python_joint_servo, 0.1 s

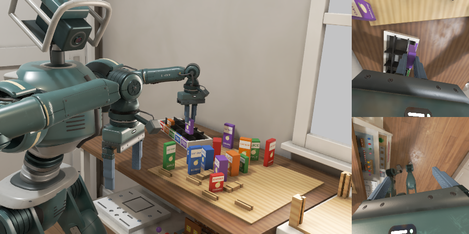R joints 111 54 -91 121 -71 98 -112, 364 -202 243, 0 0 -100, 0 -100 0, 110. L joints 110 117 -99 99 -97 100 -59, 213 622 128, 1 0 -100, -66 -75 0, 18. Torso joints 397. Base. Camera 798 -959 647, -36 88 -29, 92 39 4
right.servo_j([1.946, 0.946, -1.584, 2.104, -1.232, 1.707, -1.961])
right.gripper.move(0.110)
left.servo_j([1.921, 2.040, -1.734, 1.731, -1.697, 1.739, -1.032])
left.gripper.move(0.018)
torso.move(0.397)
base.move(0.000, 0.000, 0.000)

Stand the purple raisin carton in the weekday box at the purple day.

left.servo_j([1.905, 2.046, -1.790, 1.732, -1.702, 1.668, -1.030])
left.gripper.move(0.016)
